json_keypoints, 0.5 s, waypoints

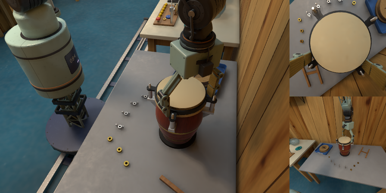R 731 -373 923, -1 0 -100, 84 54 0, 167. Base. Camera 678 -870 1470, -13 68 -72, 99 13 -7
{"arm": {"points": [731.8, -373.3, 1042.9, 652.8, -423.7, 923.1, 809.5, -322.2, 922.6]}, "base": [0.0, 0.0, 0.000]}

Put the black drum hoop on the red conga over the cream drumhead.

{"arm": {"points": [731.6, -373.4, 1040.6, 648.8, -426.3, 920.9, 813.1, -319.6, 920.4]}, "base": [0.0, 0.1, 0.000]}
